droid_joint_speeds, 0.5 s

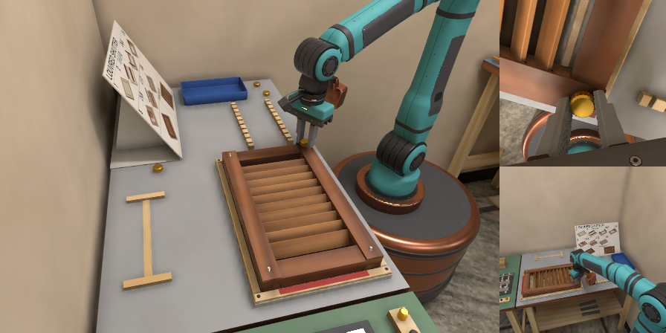R joints -24 -8 118 0 70 168, 512 204 69, 1 0 -100, 60 -80 0, 25. Camera 793 966 607, -13 -77 -62, -99 16 2

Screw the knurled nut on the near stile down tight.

[0.00, 0.00, 0.00, 0.00, 0.00, -0.14, 0.64]
